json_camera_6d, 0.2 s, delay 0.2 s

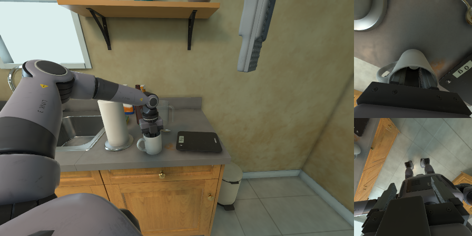R 108 -42 93, 0 90 43, 75 29 -60, 94. L -112 116 621, 0 90 43, 92 -17 35, 34. Camera 1325, 0 -90 -43
{"right": {"position": [0.108, -0.042, 0.093], "rotation": [0.664, -0.320, 0.676, 0.748, 0.286, -0.599], "gripper": 0.094}, "left": {"position": [-0.112, 0.116, 0.621], "rotation": [-0.386, -0.398, 0.833, 0.923, -0.171, 0.346], "gripper": 0.034}}

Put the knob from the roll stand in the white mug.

{"right": {"position": [0.108, -0.042, 0.093], "rotation": [0.664, -0.321, 0.676, 0.748, 0.286, -0.599], "gripper": 0.094}, "left": {"position": [-0.112, 0.111, 0.618], "rotation": [-0.386, -0.398, 0.833, 0.923, -0.171, 0.346], "gripper": 0.038}}
